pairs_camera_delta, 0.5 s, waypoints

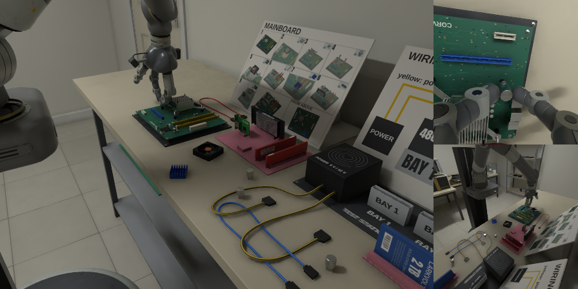R -178 -154 1085, -8 80 59, -58 -52 63, 14, tips 0 -20 176, 30 124 158, 0 17 178, -30 124 157. Camera 434, -2 -88 -47

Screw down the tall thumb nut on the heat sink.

position x=-2 y=+1 z=+0 rotation rx=+0.7 ry=+36.0 rz=+19.6 grip=-14 thumb thumb_x=+0 thumb_y=+7 thumb_z=-3 index index_x=+0 index_y=-15 index_z=+12 middle middle_x=+0 middle_y=-9 middle_z=-3 ring ring_x=+0 ring_y=-15 ring_z=+12
